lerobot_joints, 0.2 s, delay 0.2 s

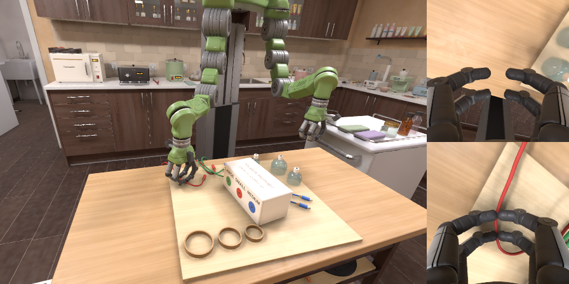R joints 51 7 22 67 140 118 -12, 360 -537 15, 0 0 -100, -20 98 0, 0, tips 18 -7 131, 18 7 131, -18 7 131, -18 -9 132. L joints -24 28 2 83 120 148 -126, 529 -4 127, 0 0 -100, 0 -100 0, 20, tips 18 18 130, 18 -18 130, -18 -18 130, -18 18 130. Torso joints 844. Base. Camera 947 -859 479, -72 56 -41, 60 80 5
{"right_j1.pos": 50.6, "right_j2.pos": 6.6, "right_j3.pos": 22.1, "right_j4.pos": 67.0, "right_j5.pos": 140.2, "right_j6.pos": 118.1, "right_j7.pos": -12.2, "right_grip.pos": 0, "right_thumb_x.pos": 18.3, "right_thumb_y.pos": -7.4, "right_thumb_z.pos": 130.9, "right_index_x.pos": 18.4, "right_index_y.pos": 7.3, "right_index_z.pos": 131.2, "right_middle_x.pos": -18.4, "right_middle_y.pos": 6.9, "right_middle_z.pos": 131.3, "right_ring_x.pos": -18.4, "right_ring_y.pos": -8.5, "right_ring_z.pos": 131.6, "left_j1.pos": -24.0, "left_j2.pos": 28.2, "left_j3.pos": 2.0, "left_j4.pos": 82.8, "left_j5.pos": 119.6, "left_j6.pos": 148.3, "left_j7.pos": -126.4, "left_grip.pos": 16, "left_thumb_x.pos": 18.4, "left_thumb_y.pos": 17.9, "left_thumb_z.pos": 130.4, "left_index_x.pos": 18.4, "left_index_y.pos": -17.8, "left_index_z.pos": 130.4, "left_middle_x.pos": -18.4, "left_middle_y.pos": -17.8, "left_middle_z.pos": 130.4, "left_ring_x.pos": -18.4, "left_ring_y.pos": 17.8, "left_ring_z.pos": 130.4, "t1.pos": 843.7, "forward.pos": 0.0, "left.pos": 0.0, "turn_left.pos": 0.0}

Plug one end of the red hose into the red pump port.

{"right_j1.pos": 50.2, "right_j2.pos": 16.3, "right_j3.pos": 17.4, "right_j4.pos": 58.5, "right_j5.pos": 143.2, "right_j6.pos": 112.5, "right_j7.pos": -8.8, "right_grip.pos": 0, "right_thumb_x.pos": 18.4, "right_thumb_y.pos": 3.4, "right_thumb_z.pos": 123.4, "right_index_x.pos": 18.4, "right_index_y.pos": -10.5, "right_index_z.pos": 119.5, "right_middle_x.pos": -18.4, "right_middle_y.pos": -10.7, "right_middle_z.pos": 119.6, "right_ring_x.pos": -18.4, "right_ring_y.pos": 10.0, "right_ring_z.pos": 119.7, "left_j1.pos": -24.0, "left_j2.pos": 27.9, "left_j3.pos": 2.1, "left_j4.pos": 83.0, "left_j5.pos": 119.4, "left_j6.pos": 148.5, "left_j7.pos": -126.6, "left_grip.pos": 16, "left_thumb_x.pos": 18.4, "left_thumb_y.pos": 17.8, "left_thumb_z.pos": 129.6, "left_index_x.pos": 18.4, "left_index_y.pos": -17.8, "left_index_z.pos": 130.7, "left_middle_x.pos": -18.4, "left_middle_y.pos": -17.8, "left_middle_z.pos": 130.7, "left_ring_x.pos": -18.4, "left_ring_y.pos": 17.8, "left_ring_z.pos": 130.7, "t1.pos": 843.8, "forward.pos": 0.1, "left.pos": -0.1, "turn_left.pos": 0.0}
